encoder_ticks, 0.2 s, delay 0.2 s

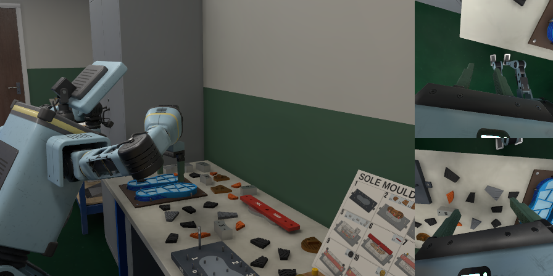R joints 28 103 27 130 115 -100 45, 335 -380 170, 0 0 -100, 0 100 0, 110. L joints 136 62 -85 134 108 -98 -123, 362 250 124, 0 0 -100, -28 -96 0, 44. Torso joints 355. Base. Camera -440 -1464 584, 64 74 -21, 75 -66 -1
2365,3216,2358,3522,3361,912,2563,110,3595,2757,1084,3572,3278,933,649,44,355,0,0,2048

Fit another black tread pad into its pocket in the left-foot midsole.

2447,3224,2275,3525,3354,907,2580,110,3594,2757,1083,3573,3278,933,649,44,355,0,0,2048
